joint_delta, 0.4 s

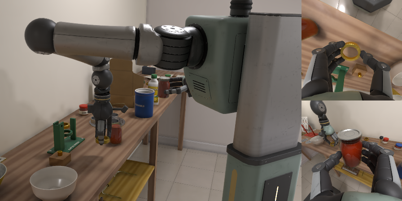R joints 28 58 -52 128 -19 4 144, 454 -5 225, 30 93 -20, 95 -31 1, 47, tips 0 -33 144, 23 32 147, 0 32 147, -23 32 147. L joints 102 67 -120 129 -72 -8 122, 378 319 85, 0 0 -100, -89 46 0, 46, tips 0 29 144, 23 -25 146, 0 -34 147, -23 -25 145. Torso joints 688. Base. Camera -691 735 590, 83 -48 -29, -49 -87 4

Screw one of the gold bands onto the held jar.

R499500500500501500499485t500532489i500481496m500480495r500482496 L633375507543479629658485t500471489i500515496m500526493r500514496 T501 B500500500
